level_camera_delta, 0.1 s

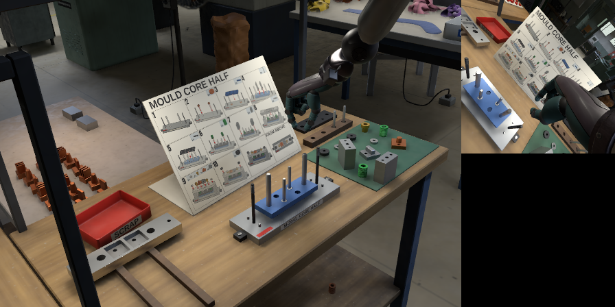R 142 518 1017, -3 100 2, -88 -4 47, 8, tips 15 31 125, 15 63 125, 6 43 74, -10 40 66, -21 39 59. Base. Camera 702, -3 50 86, 100 6 0

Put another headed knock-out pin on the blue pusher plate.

R534501572499501499501t500500500i500500500m500500500r500500500l500500500 B500500500
